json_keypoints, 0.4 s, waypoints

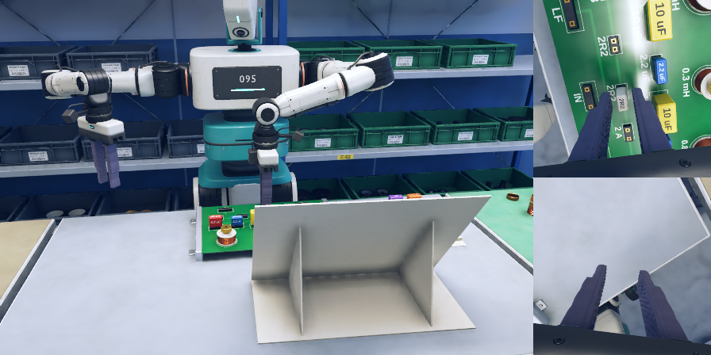R 330 -390 958, 0 0 -100, -69 -73 0, 40. L 374 23 882, 0 0 -100, 100 0 0, 27. Base. Camera 1439 -119 1423, -91 12 -40, 14 99 0
{"right": {"points": [329.7, -389.4, 1078.3, 350.8, -367.9, 958.3, 309.4, -411.6, 958.3]}, "left": {"points": [374.0, 22.8, 1002.0, 397.5, 22.9, 882.0, 350.8, 22.8, 881.9]}, "base": [0.0, 0.0, 0.000]}

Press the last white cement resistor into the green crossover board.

{"right": {"points": [329.5, -389.6, 1077.9, 350.6, -367.9, 957.9, 309.3, -411.7, 957.9]}, "left": {"points": [373.8, 23.7, 1006.7, 397.4, 23.6, 886.7, 350.7, 23.4, 886.6]}, "base": [0.1, 0.0, 0.000]}
